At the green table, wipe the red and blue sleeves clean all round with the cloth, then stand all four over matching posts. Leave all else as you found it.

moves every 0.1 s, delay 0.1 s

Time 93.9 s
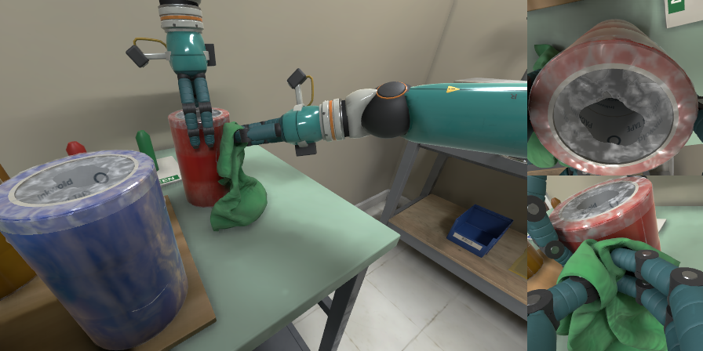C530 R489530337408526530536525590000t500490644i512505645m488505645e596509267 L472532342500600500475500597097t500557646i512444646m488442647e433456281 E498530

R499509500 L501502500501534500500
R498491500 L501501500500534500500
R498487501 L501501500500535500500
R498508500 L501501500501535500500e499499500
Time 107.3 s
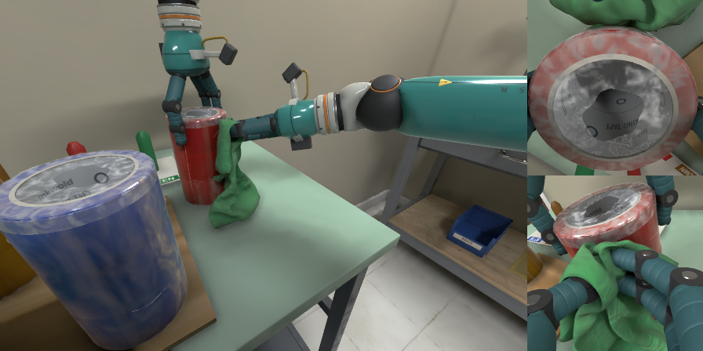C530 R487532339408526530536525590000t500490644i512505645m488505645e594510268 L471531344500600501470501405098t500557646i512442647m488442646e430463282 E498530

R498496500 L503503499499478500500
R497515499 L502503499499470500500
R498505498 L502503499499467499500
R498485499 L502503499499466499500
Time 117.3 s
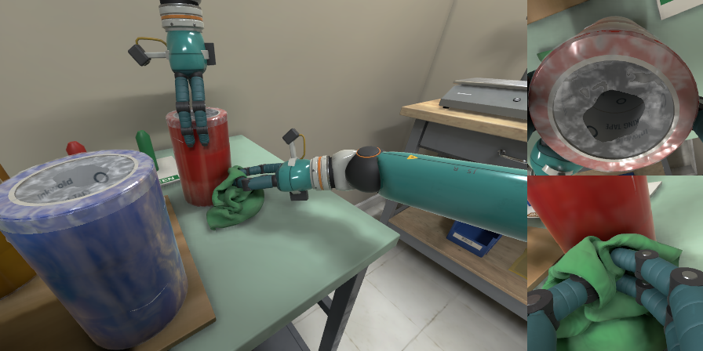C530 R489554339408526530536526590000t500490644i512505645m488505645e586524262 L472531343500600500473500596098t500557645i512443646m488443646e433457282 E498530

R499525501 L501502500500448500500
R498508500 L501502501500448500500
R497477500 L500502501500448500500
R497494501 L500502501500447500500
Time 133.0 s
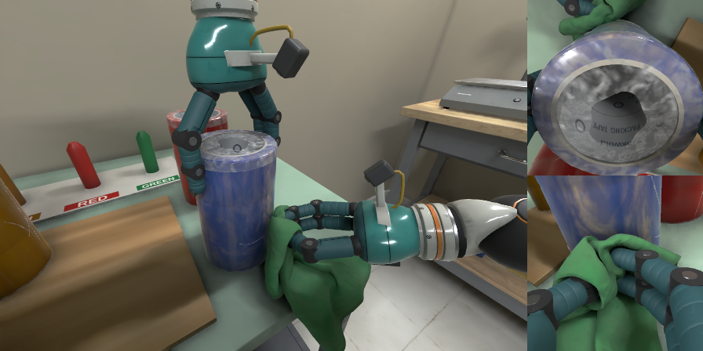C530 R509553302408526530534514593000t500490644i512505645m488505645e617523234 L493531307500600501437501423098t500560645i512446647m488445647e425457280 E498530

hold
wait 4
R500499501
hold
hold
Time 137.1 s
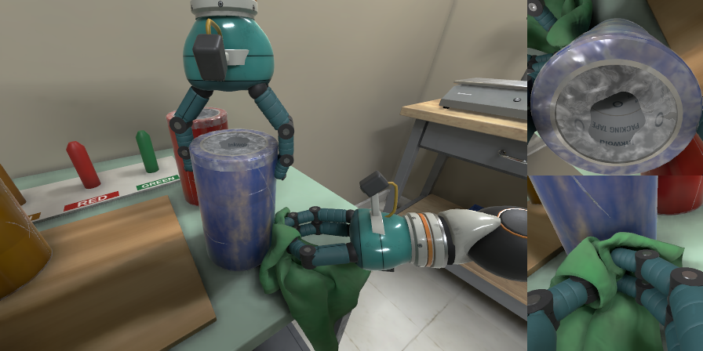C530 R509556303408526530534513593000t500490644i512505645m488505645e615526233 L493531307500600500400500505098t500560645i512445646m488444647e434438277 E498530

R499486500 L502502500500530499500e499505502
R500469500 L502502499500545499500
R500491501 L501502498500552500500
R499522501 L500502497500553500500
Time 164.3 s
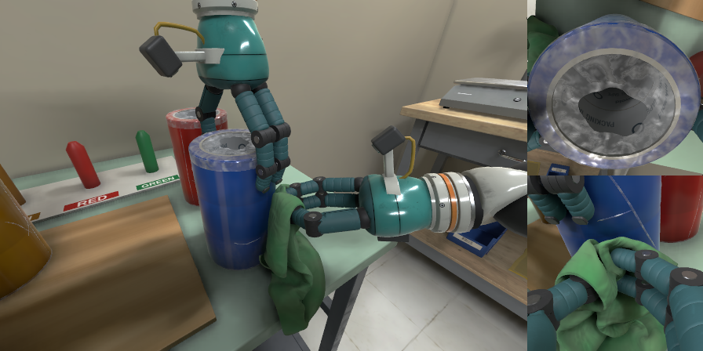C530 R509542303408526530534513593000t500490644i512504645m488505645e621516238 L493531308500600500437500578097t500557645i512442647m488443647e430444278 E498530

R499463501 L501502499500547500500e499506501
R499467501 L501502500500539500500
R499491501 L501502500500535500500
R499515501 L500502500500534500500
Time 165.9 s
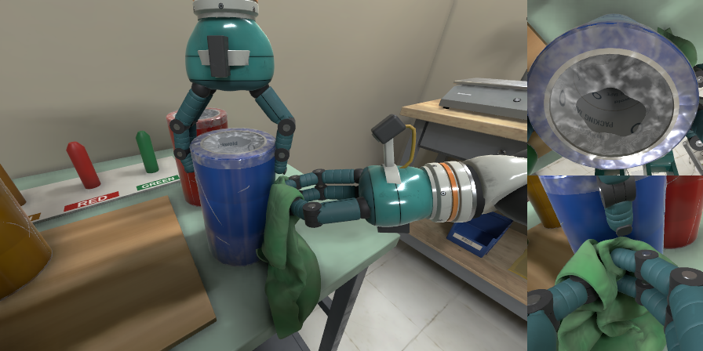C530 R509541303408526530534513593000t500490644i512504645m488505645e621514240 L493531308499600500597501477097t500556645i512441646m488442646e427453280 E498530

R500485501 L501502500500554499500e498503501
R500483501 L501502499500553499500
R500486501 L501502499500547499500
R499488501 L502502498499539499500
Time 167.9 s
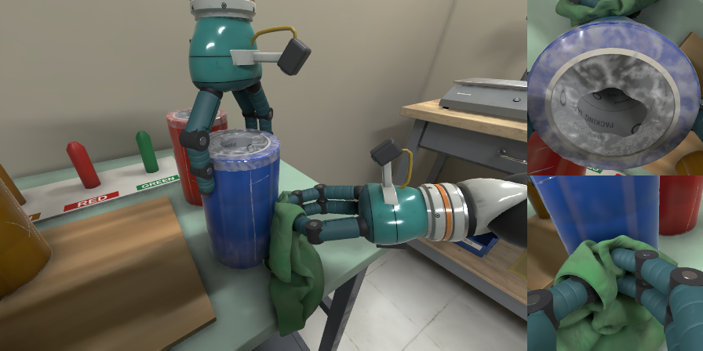C530 R510548304408526530534513593000t500490644i512504645m488505645e619520236 L493531308500600500462501408097t500556645i512441646m488443646e424459280 E498530

R496507500 L502502501499447500500
R495476501 L501502502499446500500
R495493501 L501502502499446500500
R496523500 L501502500499447500500
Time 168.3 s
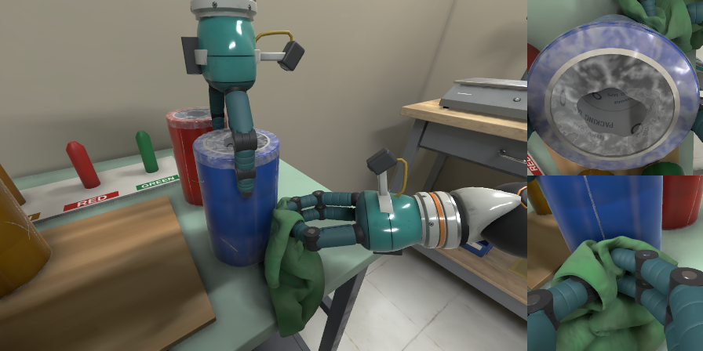C530 R510549304408526530534513593000t500490644i512504645m488505645e618522235 L493531308500600501537501407097t500556645i512441646m488443646e425456280 E498530

R497506499e498502502 L501502499499447500500e503494500
R497476500 L501502500499447499500
R497494501 L501502501499447499500
R497523500 L501502500499447500500
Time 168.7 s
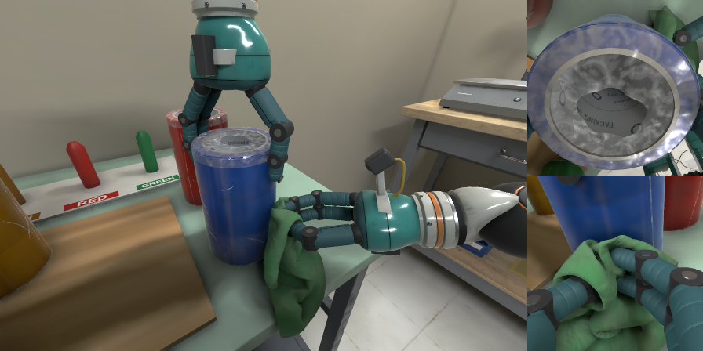C530 R509549304408526530534513593000t500490644i512504645m488505645e618522236 L493531308500600501592500460097t500556645i512441646m488442646e426454280 E498530

R498505499 L502502499499448499500
R499475499 L501502500500447499500
R499493500 L500502501500446500500
R499524500 L501502500500447499500e503493499
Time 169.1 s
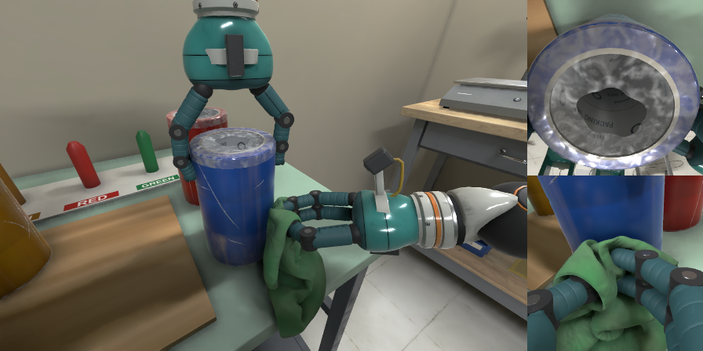C530 R509549303408526530534513593000t500490644i512504645m488505645e618522236 L493531308499600500594500535097t500556645i512441646m488443646e427452280 E498530

R499506499 L501502500500447499500
R499475500 L501502500500446500500
R500494500 L501502501500447500500
R500525499 L501502501500447499500
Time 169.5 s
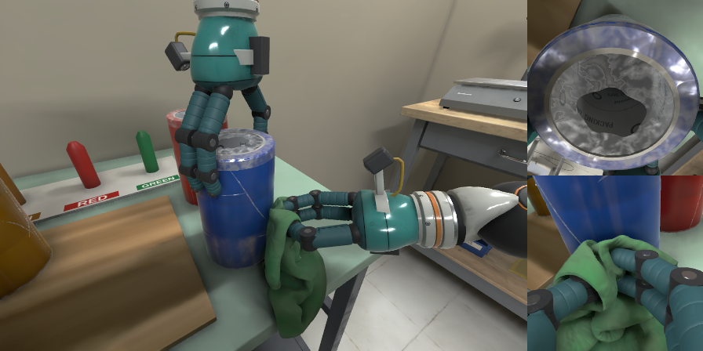C530 R509549303408526530534512593000t500490644i512504645m488505645e618522236 L493531308499600500542500591097t500556645i512441646m488443646e428449279 E498530

R499507499 L500502501500448499500
R499477500e512480512 L500502501500447500500e504490498
R499494501 L500501501500447500500
R500524500 L501502501500447500500
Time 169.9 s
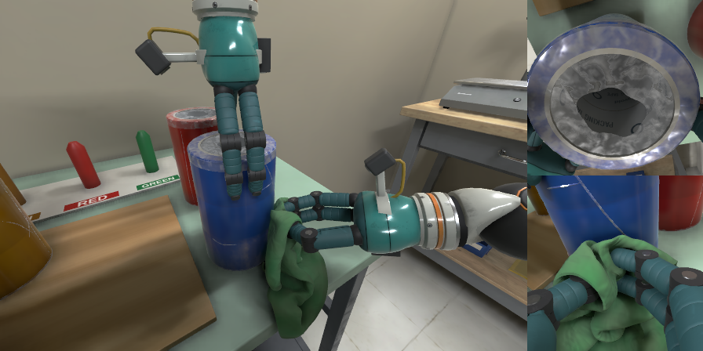C530 R509549303408526530534512593000t500490644i512504645m488505645e618522236 L493531308500600500466500594097t500556645i512441646m488443646e429446279 E498530

R499507499 L501502501500447500500
R498477500 L501501501500446500500
R498494501 L501501501500447500500
R498524500 L502501501500449500500
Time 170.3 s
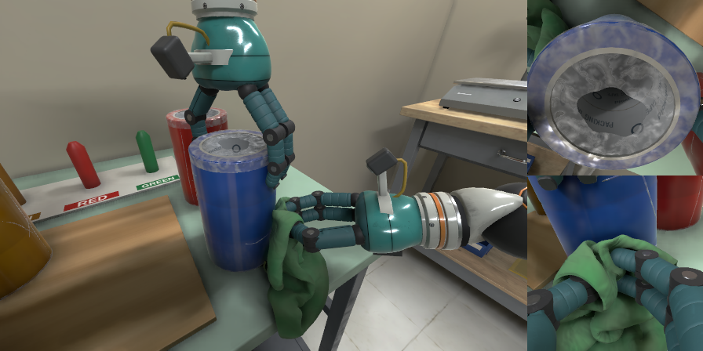C530 R509549303408526530534512593000t500490644i512504645m488505645e618522236 L493531308500600500410500544097t500556645i512441646m488443646e431443278 E498530

R498507499 L502501501500457500500
R497473500 L502502501500469500500i500529500m500529500
R497472501 L502502502500483500500
hold
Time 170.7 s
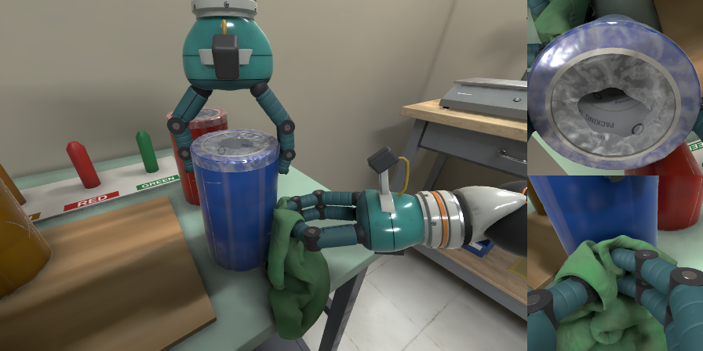C530 R510548303408526530534513593000t500490644i512504645m488505645e618521235 L493531308500600500400500491097t500557645i512442647m488443646e433440277 E498530

hold
hold
L503502500
hold
R499510500 L503502500500504499500
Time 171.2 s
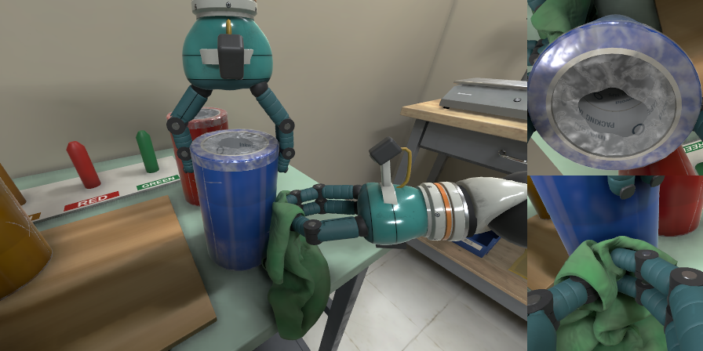C530 R509547303408526530534513593000t500490644i512504645m488505645e619519237 L493531308500600500401500489097t500557645i512442647m488444646e433439277 E498530

R498526500 L503503500500512499500
R498532500 L503504499500527499500
R498528500 L502503498500542500500
R497512500 L501503497500550500500
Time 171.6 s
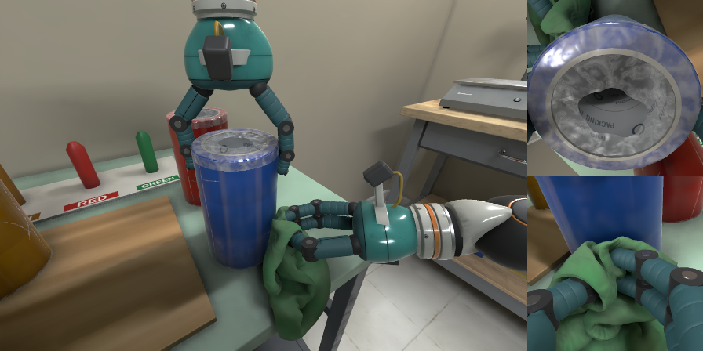C530 R509555303408526530534513593000t500490644i512504645m488505645e615526233 L493531309500600500400500509097t500557645i512442646m488443646e432441278 E498530

R497492501 L500503497500552500500
R498495501 L500503497500552500500e498507502
R497510502 L500503498500552501500
R498508501 L500503499500553501500
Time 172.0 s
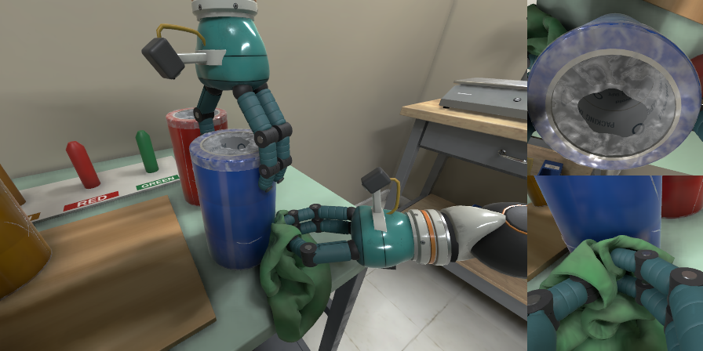C530 R509556303408526530534513593000t500490644i512504645m488505645e615527232 L493531308501600500433500574097t500557645i512442646m488443646e430444278 E498530

R498491501e505491507 L500503499500553500500
R498495501 L499503498500553500500
R498510502 L499503499501553500500
R499508501 L500503499501552500500
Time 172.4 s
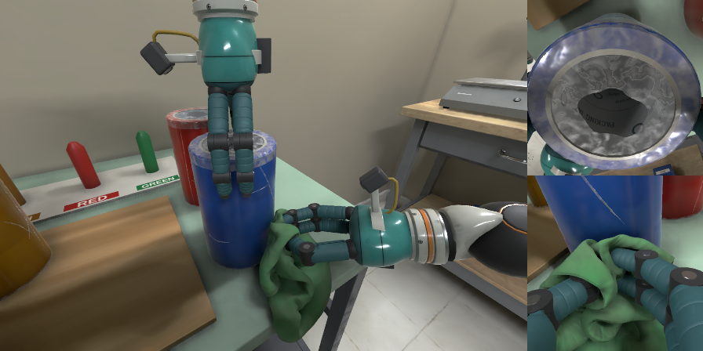C530 R509556303408526530534513593000t500490644i512504645m488505645e615526233 L494532308501600499505500600097t500557645i512442646m488443646e429448279 E498530

R499491501 L500503500501552500500
R499495502 L500503500501552500500e499505501
R499510502 L499503500501552500500
R500508501 L500503500501553500500
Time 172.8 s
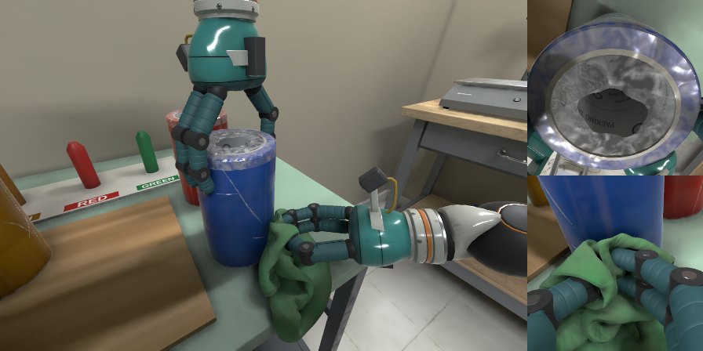C530 R509556303408526530534513593000t500490644i512504645m488505645e615526233 L494532308500600499573500569097t500557645i512442646m488443646e428451280 E498530

R499492501 L500503500501553499500
R500495501 L500503500500553499500
R500509501 L500503500500553499500
R500507501 L500503500500553499500e497504500
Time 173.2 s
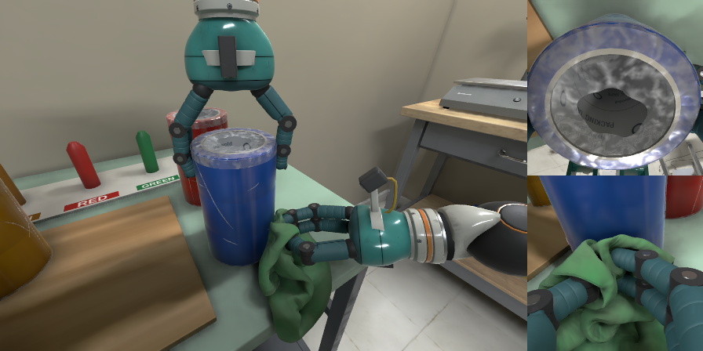C530 R509556303408526530534513593000t500490644i512504645m488505645e615526233 L493531308499600500600501498097t500557645i512441646m488443646e427454280 E498530

R500491501 L500503499500553499500
R500494501 L501503499500552499500
R499510501 L501503499500552499500
R499507500 L501503499499553499500
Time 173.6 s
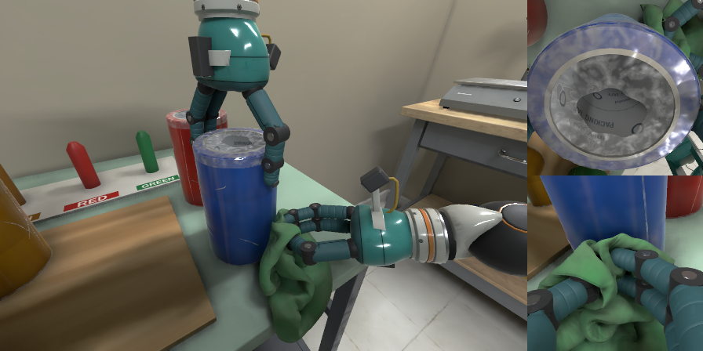C530 R509556303408526530534513593000t500490644i512504645m488505645e615527233 L493531308499600501570501429097t500556645i512441646m488443646e426455280 E498530

R498491500 L501503498499553499500
R498494501 L500503498499553499500e499503500
R498508501 L501503497499553499500
R498506501 L501503497499553500500
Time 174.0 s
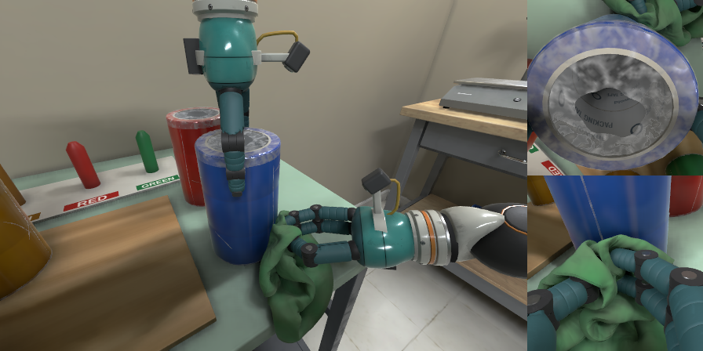C530 R510556303408526530534513593000t500490644i512504645m488505645e615527232 L493531309500600501500501400097t500555645i512440646m488442646e425457280 E498530

R498491500 L501503497499553500500
R498494501 L501503497499546500500
R498509501 L501503497499535500500
R507507498 L501502497499521500500
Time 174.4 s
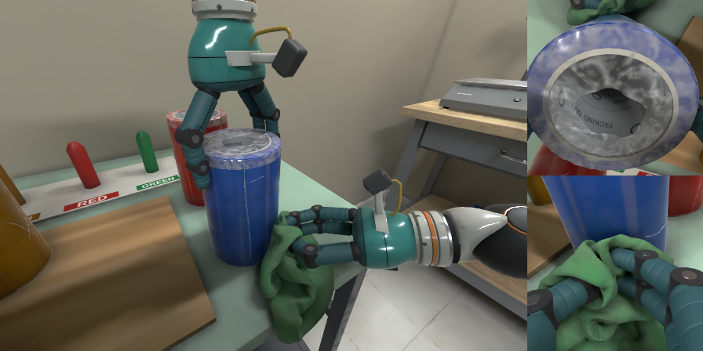C530 R510556302408526530534513593000t500490644i512504645m488505645e615527232 L493531309500600501433501426097t500555645i512440646m488442646e425459280 E498530

R520491493 L501501497499509500500
R529476491
R529466491e530471491
R519473494e521477496
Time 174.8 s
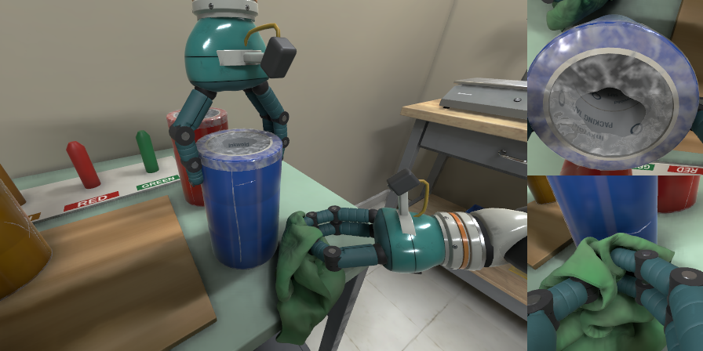C530 R517553300408526530534513593000t500490644i512504645m488505645e620524227 L493531308500600500421501439097t500556645i512440646m488442646e425459280 E498530

R507489498e507491498
Re500500499
hold
hold
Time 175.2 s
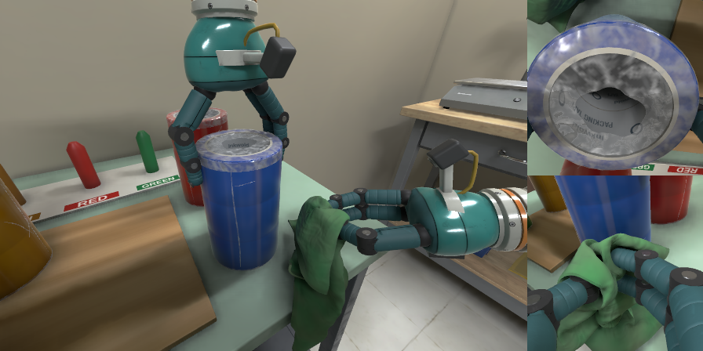C530 R522546299408526530534513593000t500490644i512504645m488505645e626518226 L493531308500600500420501439097t500556645i512440646m488442646e425459280 E498530

R500500500
hold
hold
hold
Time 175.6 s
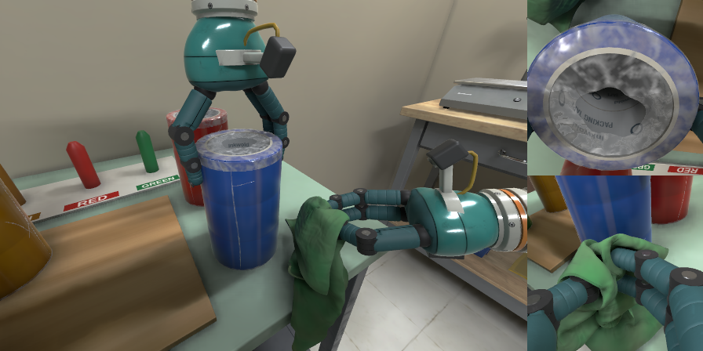C530 R522546299408526530534513593000t500490644i512504645m488505645e626518226 L493531308501600500420501439097t500556645i512440646m488442646e425459280 E498530

E504500
E522500
E553500
E586500
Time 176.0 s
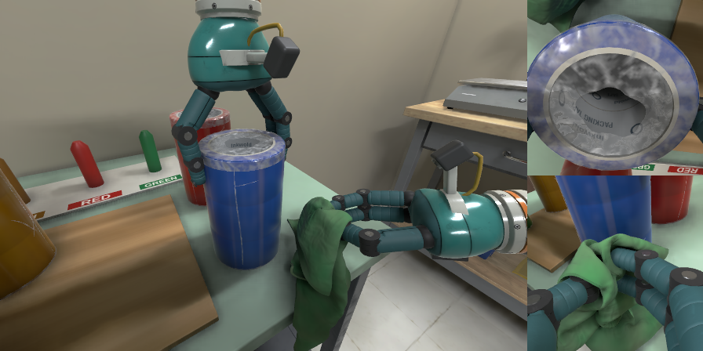C530 R524546298409526532536513592000t500490644i512504645m488505645e626518223 L496531308501600500419501441097t500556645i512440646m488442646e426459282 E499530

E613500
E626500
E622500
E603500
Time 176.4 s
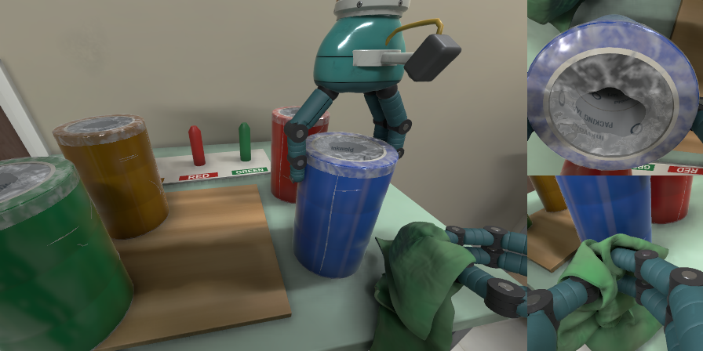C530 R553546282431526567571513569000t500490644i512504645m488505645e614518171 L531531303501600500402501481097t500556645i512440646m488442646e457459308 E524530

E570500
hold
hold
hold
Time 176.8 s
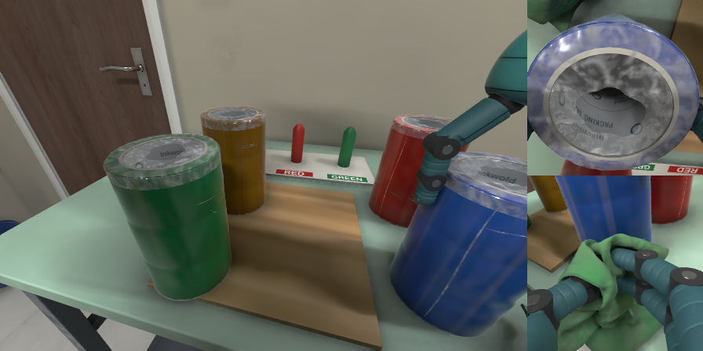C530 R570546260459526588591513539000t500490644i512504645m488505645e588518135 L557531287501600500401501517097t500556645i512440646m488442646e490459319 E545530

hold
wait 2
R500500499
R502496496 L501500500
R505490490 L500497500
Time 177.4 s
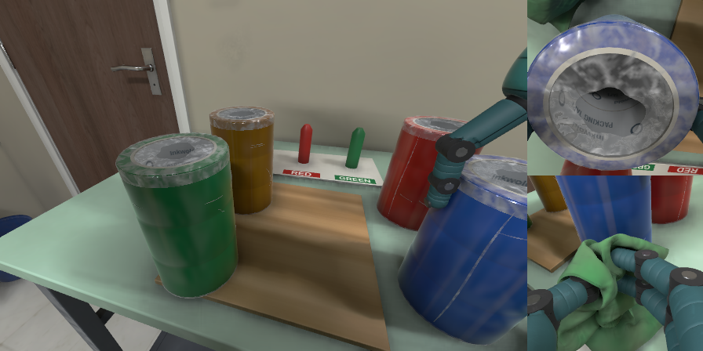C530 R571546259461526588592513537000t500490644i512504645m488505645e586518133 L558531286501600500402501518097t500556645i512440646m488442646e492459319 E546530

R507482482 L499491501
R509474476 L497482504500498500500
R511471472 L491471511500495500500e487481505
R511470470 L483463518500492500500e478477509
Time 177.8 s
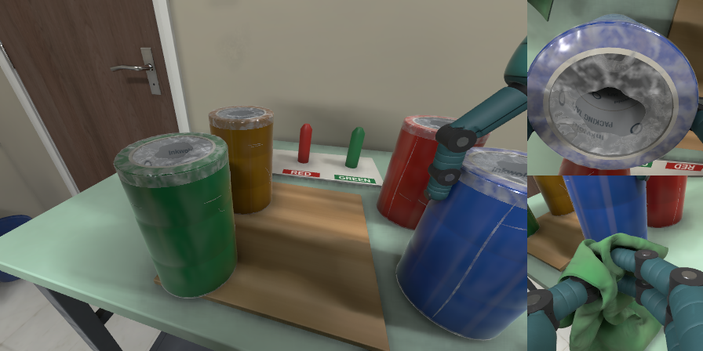C530 R574538251461526588592513537000t500490644i512504645m488505645e586512126 L558528287500600500401500517097t500556645i512440646m488442646e490457319 E546530

R511470470e491480473 L476460527500489500500e469478512
R510471472e488486476 L472461532499487500500e463479513
R508477477e490489482 L470462534499486501500e462480511
R507483483e494490487 L470462534500486501500e463482509
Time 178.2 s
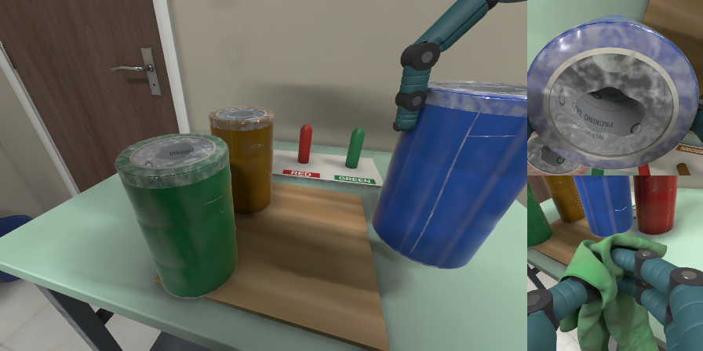C530 R579525238461526588592513537000t500490644i512504645m488505645e583502114 L548512298501600500400501501097t500556645i512440646m488442646e477448324 E546530

R504490491e497494493 L471461534500486500500e463483506
R501496496e499499498 L471462534500486500500e464484503
R500499499 L471461534500486500500e467485501
L470462535500485501500e469487500
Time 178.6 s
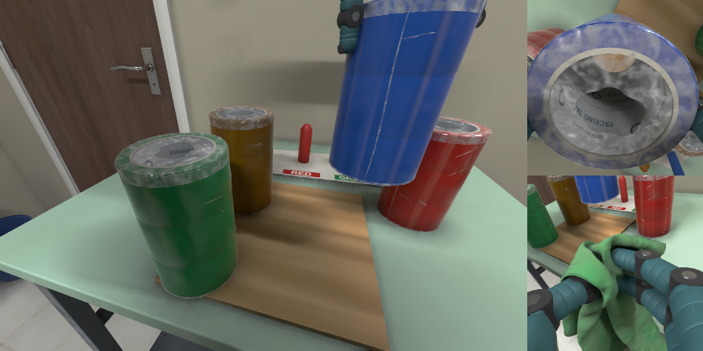C530 R581520233461526588592513537000t500490644i512504645m488505645e581499110 L535496314501600500402501480097t500556645i512440646m488442646e461440327 E546530

L469465535500485501500e470490499
L468471537500485500500e470494499
L466481539500484500500e470495498
L464491542500483501500
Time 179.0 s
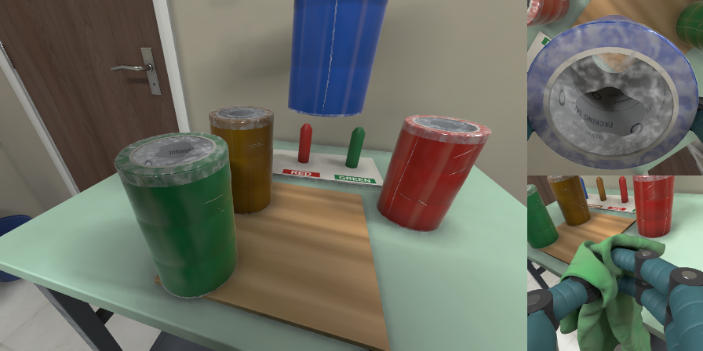C530 R581520233461526588592513537000t500490644i512504645m488505645e581499110 L521481330501600500409500458097t500556645i512440646m488442646e447436327 E546530

L462495544500482501500
L462497544500482500500
L462499544500481500500
L462499543501481500500
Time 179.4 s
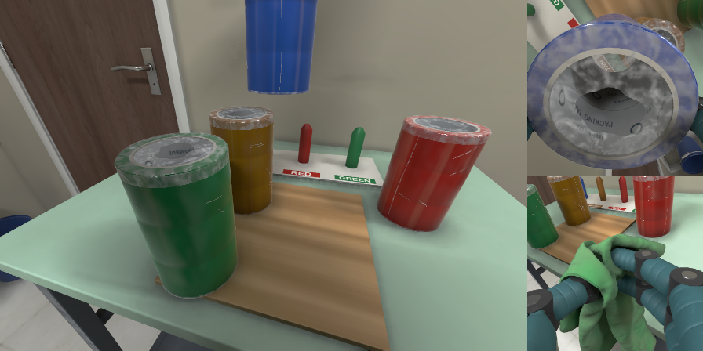C530 R581520233461526588592513537000t500490644i512504645m488505645e581499110 L505479349500600499424500435097t500556645i512440646m488442646e435437327 E546530

L462503543501482500500
L464508542500483500500e488503498
L465515541500483500500
L466520540501483500500
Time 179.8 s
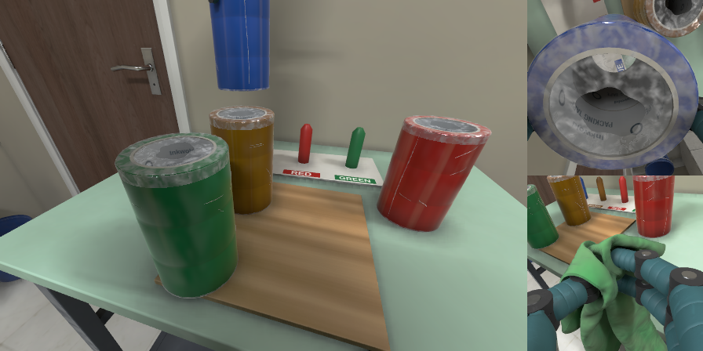C530 R581520233461526588592513537000t500490644i512504645m488505645e581499110 L488482368500600499445500417097t500556645i512440646m488442646e428440326 E546530

L466524539500483501500
L468523538500484500500
L473520532501487500500
L478515526501490500500
